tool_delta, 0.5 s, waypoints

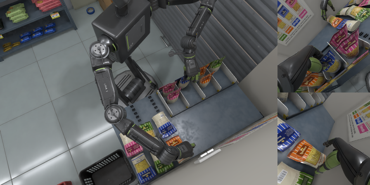R 185 1086 110, 8 98 -15, 87 0 49, 95, tips 15 -9 124, 24 101 126, 6 103 126, -10 40 66, -21 39 60. L 242 1048 533, 0 100 0, -31 0 95, 1, tips 18 -38 125, 21 -54 125, 4 -53 124, -13 -86 122, -27 -88 109. Base. Camera 1170, -4 92 39, 100 4 0

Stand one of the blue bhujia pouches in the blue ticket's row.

R512500551500500501499t500500500i500501500m500500500l500500500 L498498509501500513499t500496499i500502499m500501500r500500500l500500500 B500500500
